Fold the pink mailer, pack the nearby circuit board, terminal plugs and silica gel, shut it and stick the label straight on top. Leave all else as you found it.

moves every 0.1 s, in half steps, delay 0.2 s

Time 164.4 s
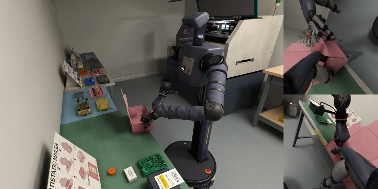C527 R527675503494600492440490420096t515488623i524606624m506606625r490540567l479539560e553654602 L499680468458590489520497402003t514462623i522444623m508444623r490457555l478458551e582611406

R486506549505490496500 L506514494498496494500
R487504550505490496500 L506506494499492496500
R489504552505488496500 L508504491499484496500
R491504551505488496500 L508506491499476498500
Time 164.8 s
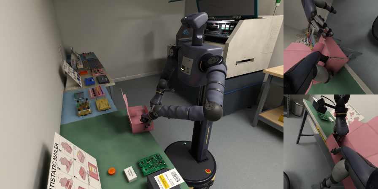C527 R524676514497600495446495416096t515488623i524606624m506606625r490540567l479539560e549648614 L500680468460591487523497403003t514461623i523443623m508444623r490457556l478458551e583610405

R491504549505490496500 L506514492499476498500
R491504545505492496500 L504520494499484498500
R493506530503494497500 L504526494499492498500
R494506514502496499500 L504532494
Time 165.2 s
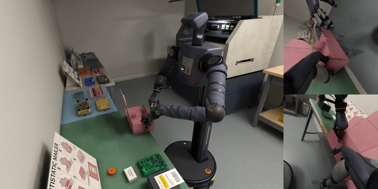C527 R523676525500600499453499412096t515488623i524606624m506606625r490540567l479539560e546641625 L501680467463591482537497407003t514462623i523444623m509443623r490457556l478458551e585612406

hold
hold
hold
hold
